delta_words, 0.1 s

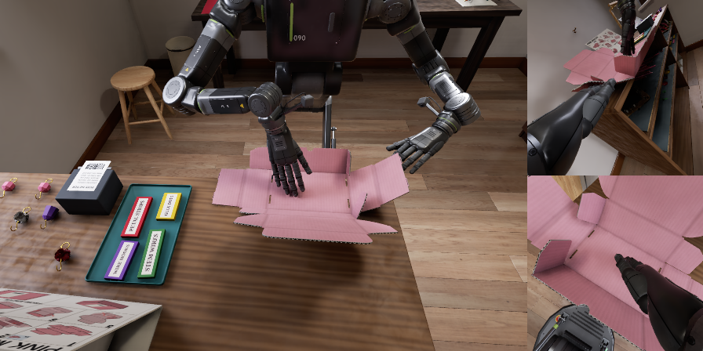R 75 631 635, 35 84 41, 6 42 -91, 29, tips 55 104 74, 27 143 97, 4 153 102, -18 145 98, -39 121 88. L 393 662 626, -31 93 -21, 77 38 51, 28, tips 55 -104 75, 26 -140 102, 4 -153 102, -18 -145 98, -40 -122 86. Base. Camera 1454, -3 74 67, 100 4 0

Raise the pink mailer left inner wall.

R left 1 down 12 away 8 tipaway 5 close 15t500500500i500500500m494490510r495491507l499502497 L left 16 up 28 near 18 cw 12 open 1i501496494m501500499r501500500l500500499 B500500500
